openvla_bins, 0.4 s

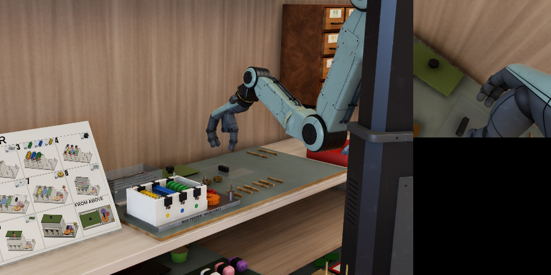R 56 21 1853, -1 97 23, -70 -17 69, 54, tips 20 20 149, 30 93 150, 8 92 150, -13 48 80. Base. Camera 579, 1 -97 -24

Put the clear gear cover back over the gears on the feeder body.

130 157 138 129 128 127 119 128 128 128 128 128 128 128 128 128 128 128 128 128 128 128
